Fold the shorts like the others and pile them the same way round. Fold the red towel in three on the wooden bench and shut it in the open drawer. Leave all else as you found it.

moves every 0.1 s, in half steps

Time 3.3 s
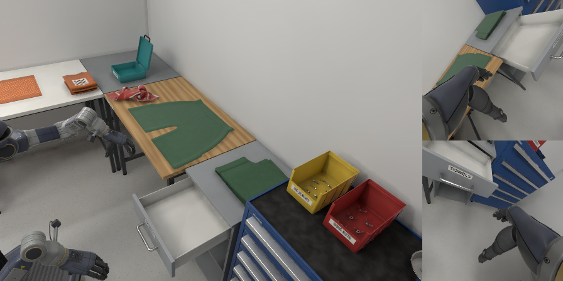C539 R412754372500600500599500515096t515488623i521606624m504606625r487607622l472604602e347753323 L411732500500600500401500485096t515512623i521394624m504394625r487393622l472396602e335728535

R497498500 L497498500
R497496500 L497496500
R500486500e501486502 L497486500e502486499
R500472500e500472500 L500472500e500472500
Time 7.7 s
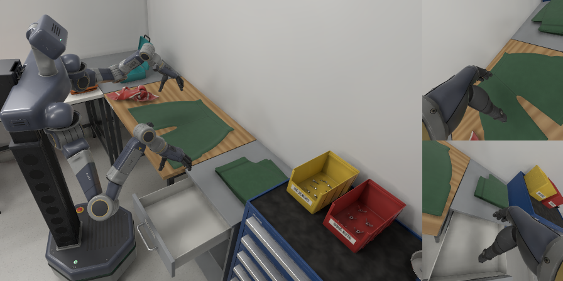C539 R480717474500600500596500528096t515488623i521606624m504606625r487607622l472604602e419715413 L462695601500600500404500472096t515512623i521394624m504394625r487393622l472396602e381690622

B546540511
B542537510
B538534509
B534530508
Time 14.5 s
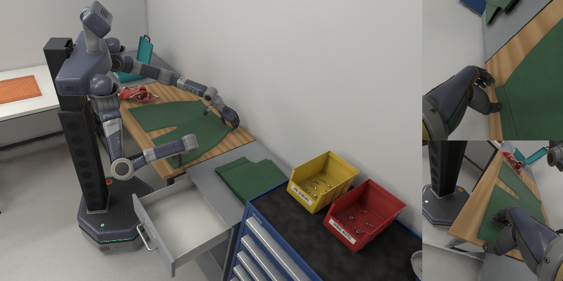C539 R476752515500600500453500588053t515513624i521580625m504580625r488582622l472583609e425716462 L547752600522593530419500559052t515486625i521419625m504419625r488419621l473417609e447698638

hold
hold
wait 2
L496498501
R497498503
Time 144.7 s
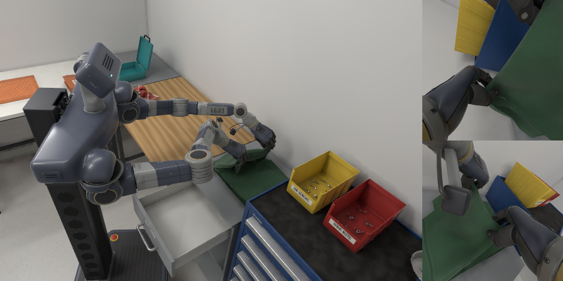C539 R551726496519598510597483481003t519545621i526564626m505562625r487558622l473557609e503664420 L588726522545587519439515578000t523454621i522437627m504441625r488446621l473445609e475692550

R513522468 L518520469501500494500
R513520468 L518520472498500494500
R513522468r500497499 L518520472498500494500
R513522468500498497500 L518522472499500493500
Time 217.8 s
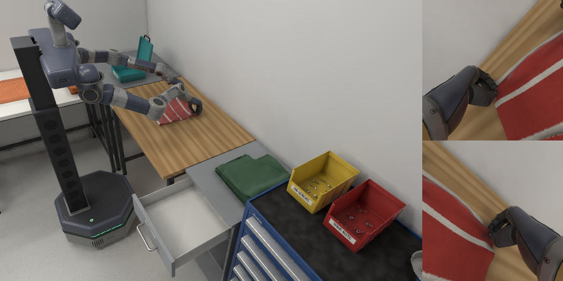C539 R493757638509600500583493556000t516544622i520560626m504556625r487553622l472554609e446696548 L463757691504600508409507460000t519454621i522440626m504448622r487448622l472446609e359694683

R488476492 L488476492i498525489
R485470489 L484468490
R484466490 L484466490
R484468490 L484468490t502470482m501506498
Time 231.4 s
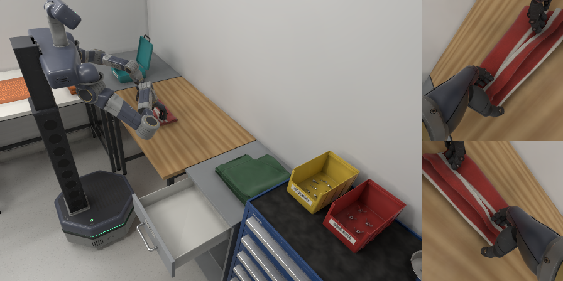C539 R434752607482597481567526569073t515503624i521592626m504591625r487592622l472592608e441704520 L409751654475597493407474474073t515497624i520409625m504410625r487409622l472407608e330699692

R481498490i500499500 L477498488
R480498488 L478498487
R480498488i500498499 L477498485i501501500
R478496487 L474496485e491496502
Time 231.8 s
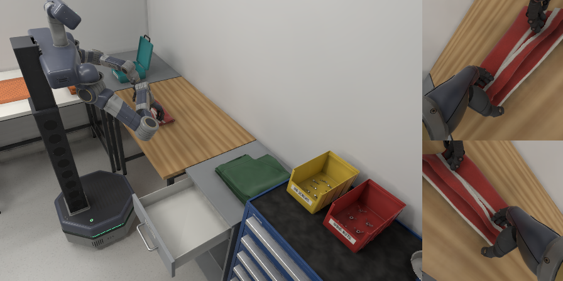C539 R430751604482597481567526569073t515503624i521590625m504591625r487592622l472592608e440705519 L404751651475597493407474473073t515497624i521410625m504410625r487409622l472407608e327700692

R477494485 L473496483
R476494484 L473494483
R476494486i500501500 L474492485i500499500
R481492490 L478492487
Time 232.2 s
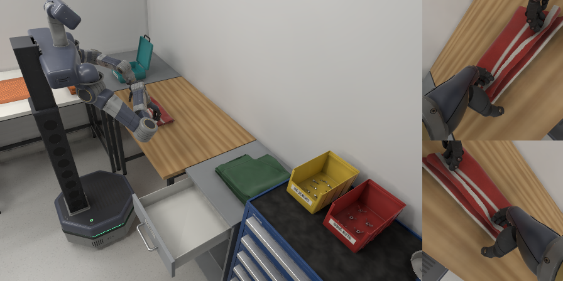C539 R425750601482597481567526570072t515503624i521590625m504591625r487592622l472592608e439706517 L399750648475597493407474473073t515497624i521410625m504410625r487409622l472407608e324700692

R485490492e504494499 L484492490
R492486494 L489486496
R496480495 L494478499
R500472497 L496472501
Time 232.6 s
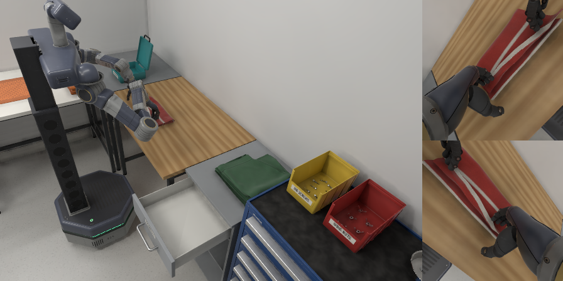C539 R424747600482597481567526569073t515503624i521590625m504591625r487592622l472592608e439705517 L397746647475597493407474474073t515497624i521409625m504410625r487409622l472407608e323699693

R500464497 L497466503
R502462496 L498462501
R501466494 L497464500e509478508
R503470495502502499500t500501500i500499500m500499500r500499500l500499500 L500470500502500499500t500497500i500501500m500501500l500501500
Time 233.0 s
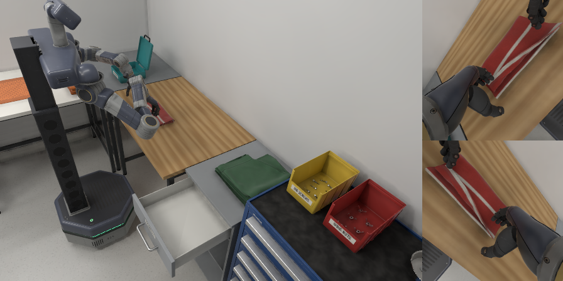C539 R424739600482597482567526569073t515503624i521590625m504591625r487592622l472592608e441702518 L396739648475597493407474474073t515497624i521409625m504410625r487409622l472407608e325696694

R506474498505504496500 L504476502502496496500t501493500i500504500m500502500
R511478501503506495500t500504500i500497500r500498500l500499500 L508478506502494493500t500498500i500501500m500501500r500502500l500502501
R519480507503508495500t500502500i500499500m500498500l500499501 L515480511502496493500t500492500i500505500m500504500
R526482512505506493500t500504500i500497500m500499500r500497500e508484504 L524480516502496493500t500501500i500501500m500502500r500502500l500502501
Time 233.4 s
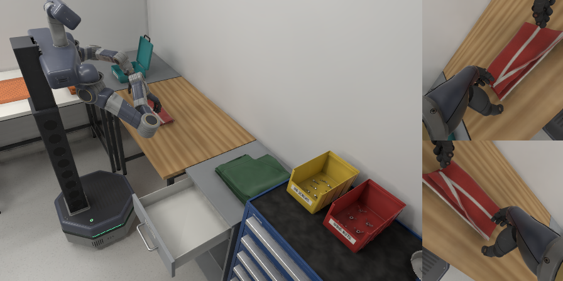C539 R427735600484598485571522567069t515505624i521588625m504590625r487590622l472591608e442701519 L399735649479598494407479470066t515492625i521412625m504411625r487411622l472409608e325694695

R534482516505506493500t500501500i500499500m500498500 L529482520502494493500
R541482518506506495500t500503500i500497500m500499500r500498500l500498501 L536482525502494493500t500502500i500501500m500501500r500502500l500502500
R545484522505508496500t500501500i500499500m500498500 L542484528502496493500i500501500l500501500
R551486527505508493500t500503500i500498500m500499500r500498500l500498500 L547484531504496492500t500498500r500503500l500502500e521486500
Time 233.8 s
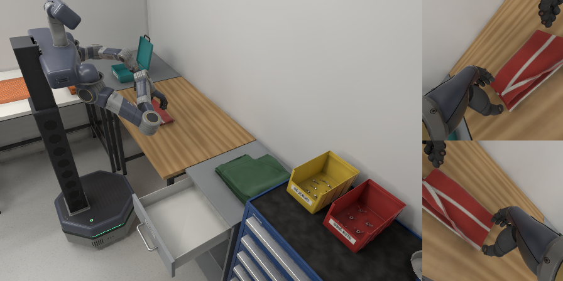C539 R438731606488599489575516564064t515508624i521586625m504587625r487587622l472589609e444698520 L408731655485599495407484466064t515493625i521414625m504414625r487413622l472411609e328692695

R557486531505506493500t500501500m500497500 L551486536504494492500t500492500i500504500m500502500l500501500e521488500
R563488531505506493500t500502500i500498500m500499500r500497500l500498500 L556488539502494493500t500498500i500501500m500501500r500502500l500502500e527488498
R565490534506506495500t500507500i500496500m500498500l500501499 L561490542502494493500t500491500i500506500m500504500
R570492538506506495500t500503500i500498500r500498500l499501499e509486524 L566492544504494492500t500501500i500501500m500502500r500502500l500502500
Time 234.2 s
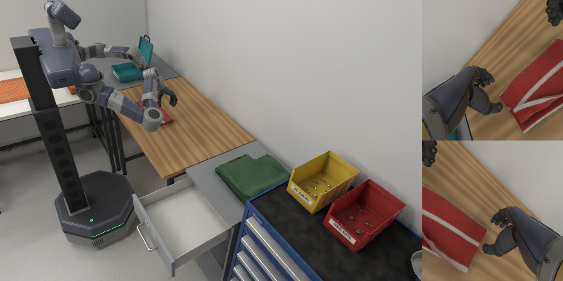C539 R450729612491599493578511561059t515510624i521584625m504586625r487585622l473583611e446696524 L420729663489599496408488463057t515488625i521417625m504415625r487415622l472414609e334690695

R573494541505506493500t500507500i500496500m500497500l499502498e510484528 L568494547504494492500t500502500l500501500
R558496532505506493500t500498500i500501500l499503499e506490523 L554496536502496493500
R526498515l499503499 L524498516
Rl500501499
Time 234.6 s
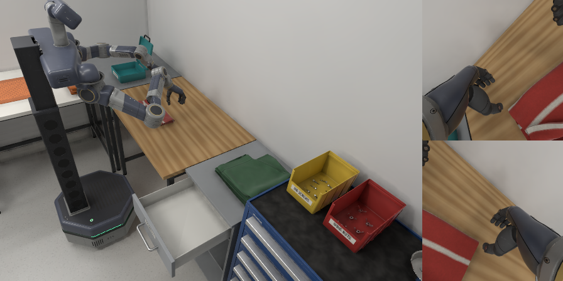C539 R462729619494600496581507558056t515512624i521583625m504583625r487584622l472586610e447693528 L431728671493600497409492460057t515489625i521417625m504417625r487416622l472415609e339688694

L495498497502500499500
R497498497 L497498497
R491506495500498500500i500499500m500499500r500499500 L490502485501502502500t500501500i500499500r500499500l500499500
R473518486502494499500l500499500 L473504458498506504500
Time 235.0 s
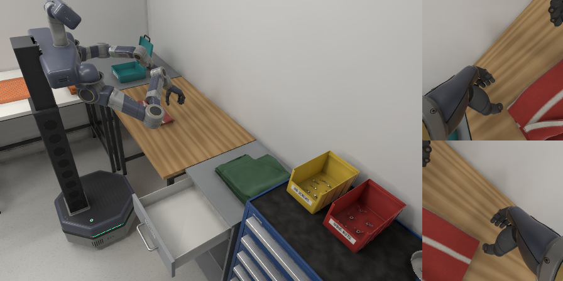C539 R460730618494600496580507559057t515511624i521583625m504583625r487583622l473585609e447694528 L430729668493600497408492461058t515489625i521417625m504417625r487416622l472414609e339689694

R461526481503492497500t500504500i500498500r500498500 L460506440498510507500t500502500i500498500m500499500l500499500
R456528479503492497500t500508500i500496501m500498500 L459508435498510507500t500501500i500499500e502504499
R461530481502490499500t500502500i500499500m500499500r500498500l500498500 L460512437498510507500t500502500i500499500m500498500r500499500l500499500e504502499
R465530483502490499500t500499500i500499500m500498500 L463514443498510507500t500501500i500499500e507502496
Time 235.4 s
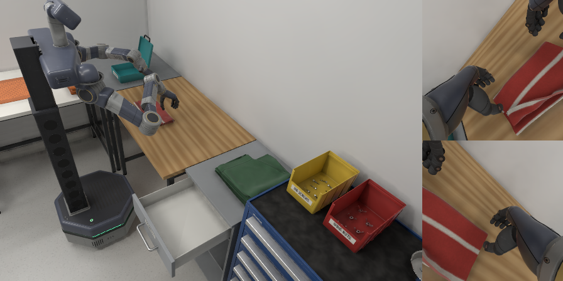C539 R452736614496600498576504565050t515516624i521580625m504581625r487582622l473583609e443699522 L421731655488599497406487468060t515491625i521416625m504415625r487415622l472413609e338690694

R469528484502490499500t500498500i500499500r500498500 L468514449496510508500t500502500i500498500m500498500r500498500l500499500
R470528486502490496500i500499500 L470514452496510508500
R474528488502492496500t500502500i500499500r500498500l500499500e488514479 L471516456498510507500r500498500l501499500
R478528490502492499500t500507500i500497500m500498500 L474518462498510507500m500499500
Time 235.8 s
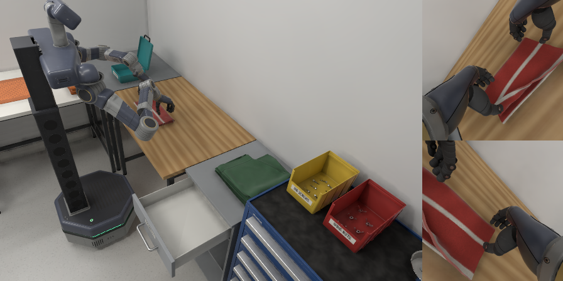C539 R446742612499600499572502570049t515515624i521579625m504580625r487580622l473582609e440704517 L414734645482598496405482475063t515492625i521414625m504414625r487413622l473411609e340692693

R485526492502490499500t500502500i500499500m500499500r500498500l500498500 L477518467498510507500t500502500i500499500m500498500
R491526495503490497500t500507499i500496499m500497499 L481518471498510507500l500499500
R495528497502494499500t500497500i501500500m500499500 L485520479498510507500i500498500r500498500
R496530498i500501500 L487520485498510507500l500499500
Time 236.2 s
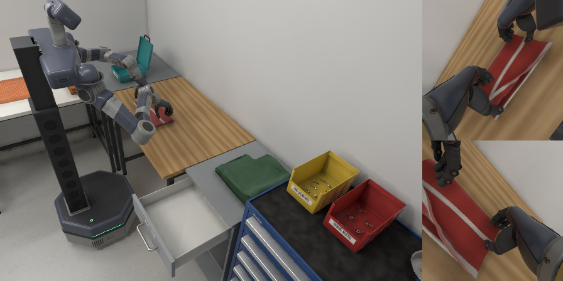C539 R445749611500600500567500574043t515519624i521577625m504578625r488578622l472580609e437706513 L411739640477597496404476483066t515494625i521413625m504412625r487412622l473410609e341694692

R497532500 L489522491499506506500l500499500
R497532500 L492526494500504503500
R499528498 L495532497e493510498
R499520498 L496534498e492512496
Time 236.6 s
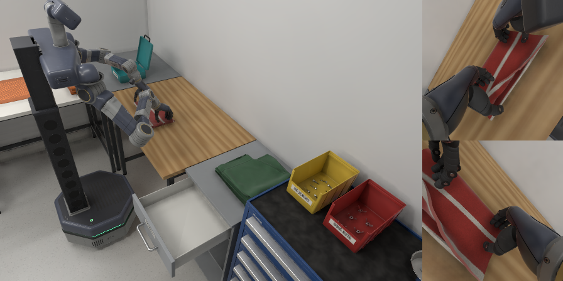C539 R445755611500600500567500574047t515516624i521578625m504578625r488578622l472580609e435710513 L409745639474597497404474486067t515494625i521412625m504412625r487411622l473410609e340696691

R499510498 L495532497e492514496
R499506498 L495524497
L493514498
L490506498
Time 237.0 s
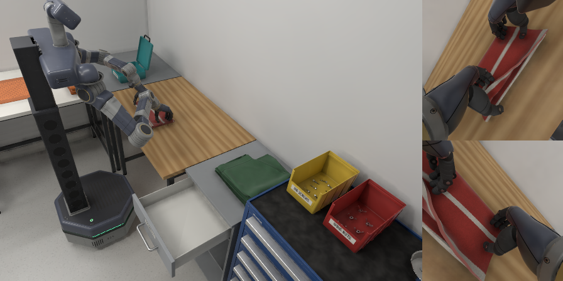C539 R445756611500600500567500574047t515516624i521578625m504578625r488578622l472580609e434710512 L408750638475597496404474486067t515494625i521412625m504412625r487411622l473410609e339699690

L486502499
Rt500501500 L483500501
Ri500500501r500501499 L480500504
L477500506
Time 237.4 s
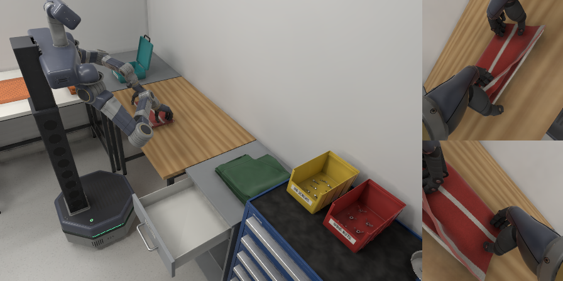C539 R445756611500600500567500574047t515516624i521577626m504578625r488578621l472580609e434710512 L404750639475597496404474486067t515494625i521412625m504412625r487411622l473410609e335699691

L474500506
L474498506
Rm501500500r500500501 L475498508
L475500511
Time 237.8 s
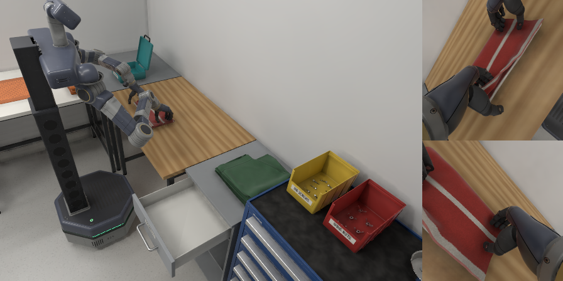C539 R445756611500600500567500574047t515516624i521577626m504578625r488578621l472580609e434710512 L399750640475597497404475486067t515494625i521412625m504412625r487411622l473410609e330700692

L475500511
Ri501501499 L476500509
L478500511e474492506
L477498514
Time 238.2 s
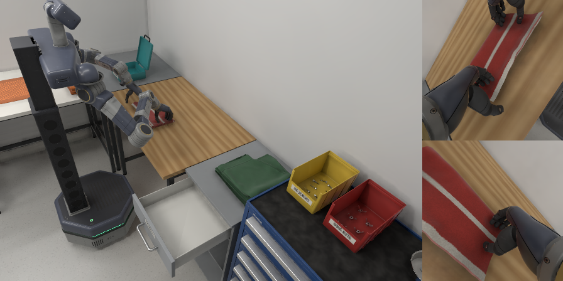C539 R445756611500600500567500574047t515516624i522578625m505578625r488578622l472580609e434710512 L394750643475597497404475486067t515494625i521412625m504412625r487411622l473410609e323699693

Rt500501501i500501500 L476498515
R497502500500498500500m499500500 L474500516
L476500518
Rt500501500r500500499 L476498518
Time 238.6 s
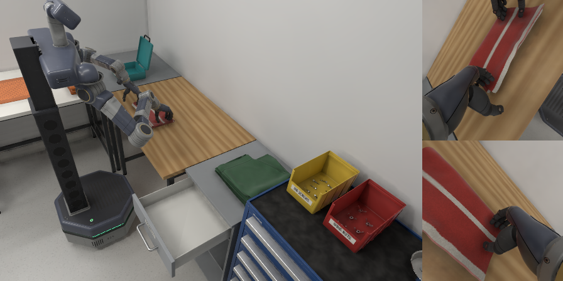C539 R445756611500600500567500574047t515516625i521578625m504578625r488578622l472580609e434710512 L389750647475597496404474486067t515494625i521412625m504412625r487411622l473410609e315698693

R499504498i500501501 L476498515
L476500515
Rm500501501 L476500515
Rt500501499i500501500r500500501 L476498515
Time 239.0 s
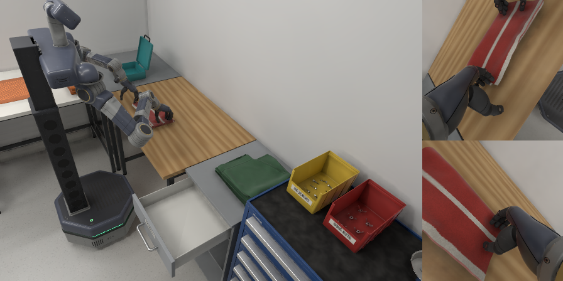C539 R445756611500600500567500574047t515516625i521578626m504578625r488578621l472580609e434710512 L384750650475597497404475486067t515494625i521412625m504412625r487411622l473410609e307697693

L477496514
L476492512
L476486512e472480500
L479480509
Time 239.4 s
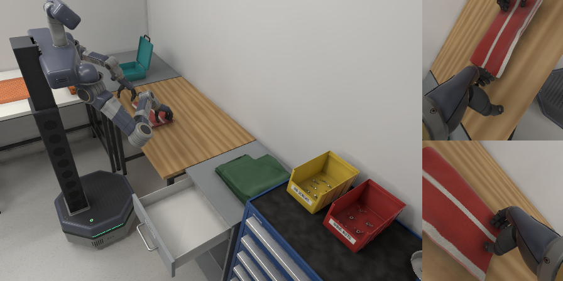C539 R445756611500600500567500574047t515516624i521578626m504578626r488578622l472580609e434710512 L379748653475597497404475486067t515494625i521412625m504412625r487411622l473410609e300694693

R499500498t500499500i500502500m500502500r500501500l500501500 L487474506
R499492498e507490502 L494470505
R500482500t500498500i499503500m500503500r500502500l500502500 L501468504
R501470502l500501500 L505466503
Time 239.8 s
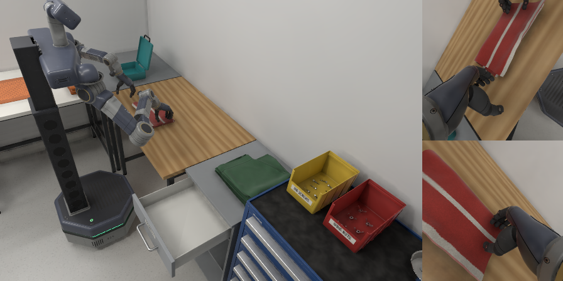C539 R445753611500600500567500574050t515515624i521580626m504580625r487579622l472582609e435709512 L378741655475597496404474485067t515494625i521412625m504412625r487411622l473410609e298690693

R501462502t500498500i500501500r500502500l500502500 L507466505
R503460500l500501500 L508470506
R503464500500502500500l500501500 L512476508500496500500t500498500i500501500m500501500r500501500l499500500
R504468502498506501500 L518480509502490496500t501493500i500504500m500502500
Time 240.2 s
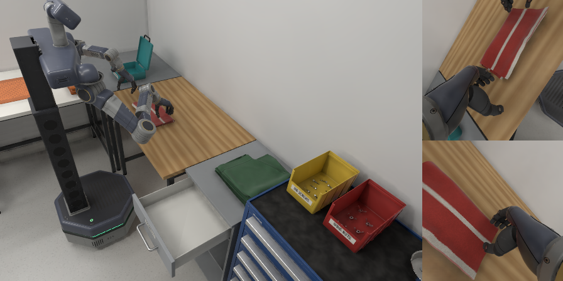C539 R446745611500600500568500574052t515514624i521580626m504581625r487581622l472583609e438706514 L381735656475597496405475484066t515493625i521412625m504413625r487411622l472411609e301688695

R505470503497508503500t500499500i500501500r500501500l500501500 L525484511502488493500t500499500i500501500m500501500r500502500l500501500
R507472505497508503500e517482517 L532486513502488490500t500493500i500504500m500503500
R508472506498508501500t500499500m500501500e517480517 L539486512502488490500t500502500i499500500m500501500r500502500
R509474505498508501500 L547486513504486492500l500499500
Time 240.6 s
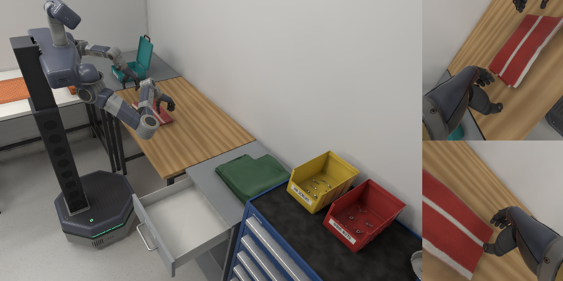C539 R448739613498600498572502569053t515513624i521581626m504581625r487582622l472584609e441702518 L389732659482598496405481474059t515489625i521415625m504415625r487413622l473415610e305688696

R512474505500508503500t500499500i500501500m500501500r500501500l500501500 L556486514504486492500t500503500i500499500r500502500l499498499e552492509
R514474507498506504500 L564488517504488492500i501500500l500501500
R516474507497506503500t500498500m500501500r500501500 L569490518502488490500t500498500i500501500m500501500l499499499
R516474510498508501500t500499500 L575492518502486490500t500492500i500504500m500502500r500501500
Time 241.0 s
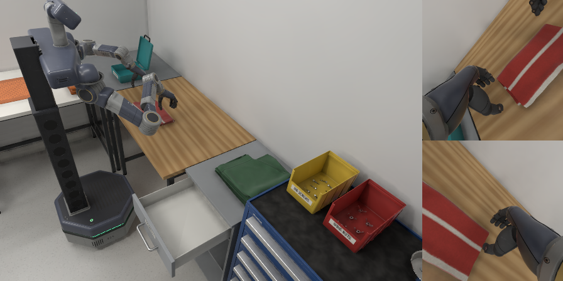C539 R451734614496600497576505565055t515512624i521582626m504582625r487582622l472585609e444699522 L404730663488599496407488464060t515490625i521415625m504415625r487415622l474418611e317687697

R518476509498508501500t500499500i500501500m500501500r500501500l500501500 L581494519502486490500t500498500i500501500m500501500r500502500l499496498e568496498
R518476509498508501500 L585496520504488492500t500491499i500506500m500504500l499497498e567494496
R514480507498506501500 L565496516502490493500t500503500i500499500m500501500l499497498e550498495
R505490503 L531498506i500499500l499497498
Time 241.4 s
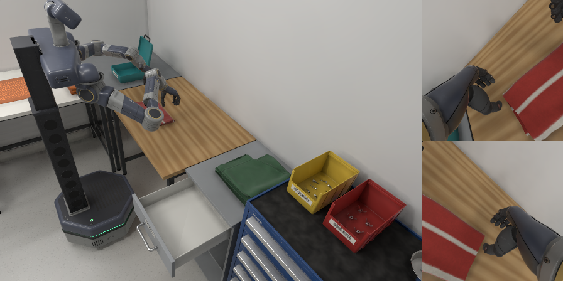C539 R454730616494600496579507561056t515511624i521583626m504583625r487583622l472586609e446696526 L419730667493600496410492457051t515484624i521419626m504418625r487417622l473418611e330686696

L506498501t500505500i500498500l499496498
L497498500502500499500l499496498
Ll499496498
R497504503500498500500 L501502494500502500500l499497498
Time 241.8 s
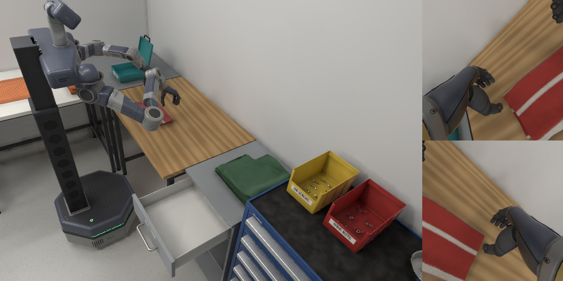C539 R454729616495600496579507561056t515511624i521583626m504583625r487583622l472586609e446695526 L420729667494600497410493457057t515489624i521417626m504417625r487417622l473418611e331686696

R495510509503492500500 L508508488499506498500l499497498
R493518514504488502500 L512518483497508497500l499497498
R495528512504486502500 L513528481497508497500l499496498
R493538511504488502500 L510538481497506497500l499496498
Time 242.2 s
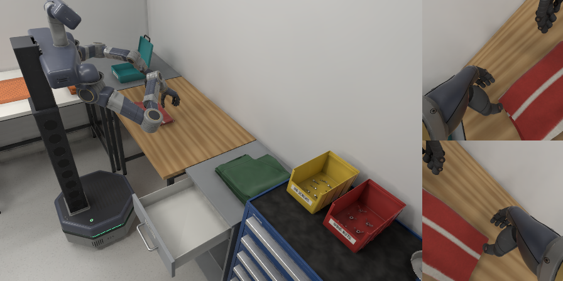C539 R453735619494600498573506568057t515511624i521583626m504583625r487583622l472586609e445698525 L423734664495600495408494462057t515489624i521417626m504417625r487417622l473418611e332689695

R493544511503490500500e491520495 L510544484497506497500l499496498
R493548511503490500500e490520498 L510548487499506496500l499497498
R494552508503492500500e488524495 L508552488499506496500l499497498e501524492
R494554505503494500500e486526496 L505554491l499497498
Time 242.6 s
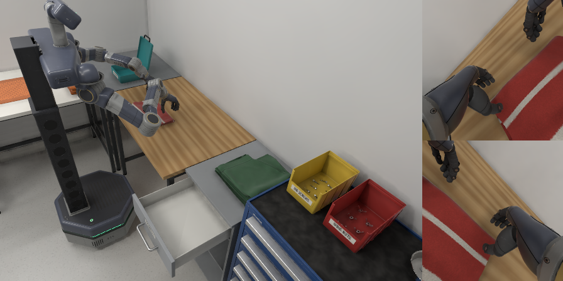C539 R452746622493600499568506573057t515511624i521583626m504583625r487583622l472586609e442703524 L425746661497600494406495466057t515489624i521417626m504417625r487417622l473418611e332695693

R497550503 L502552493499502498500l499496498
R498546501501498502500 L501546494l499496498
R497540500 L500540500l499496498
R499532498 L498532501l499497498
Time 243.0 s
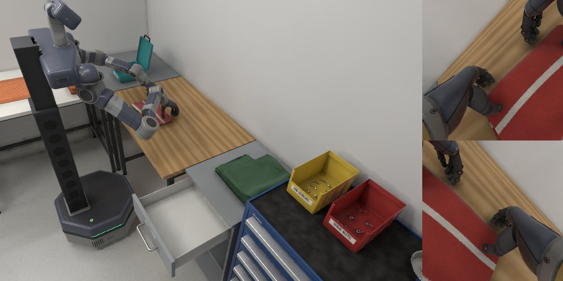C539 R452755622492600499567506574057t515511624i521583626m504583625r487583622l472586609e439708524 L426755660497600494406495466057t515489624i521417626m504417625r487417622l473418611e332700691

R499522498 L497522500l499497498
R499512498 L499510498l499497498
Ll499496498
Rt500500501 L499506498t500501500l499496498
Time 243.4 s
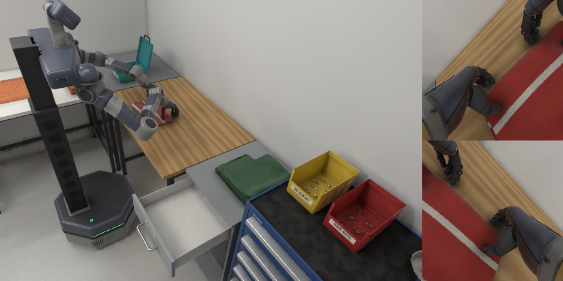C539 R452757622492600500567506574057t515511624i521583626m504583625r487583622l472586609e438709524 L426757660497600494406495466057t515489624i521417626m504417625r487417622l473418611e331702691

Ll499496498
R499506498 Ll499496498
Rt500503500i500499500m500499500r500494500l500494500 L497506500501500502500t500497500i500501500m500501500r500506500l499500498
R496506495497500500500t501509500i500496500m500498500 L496506498498500504500t501492500i500504500m500502500l499503498
